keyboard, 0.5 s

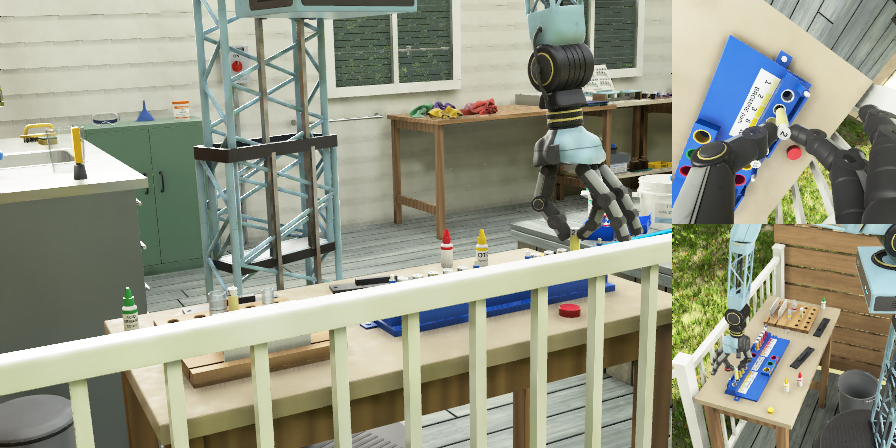R 400 315 1335, 8 99 -6, 78 -10 -62, 10, tips 0 -18 176, 30 95 176, 0 15 178, -30 95 176. Camera 432, -1 21 98, 100 5 0

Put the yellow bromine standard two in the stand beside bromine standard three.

> a1 f16 x10
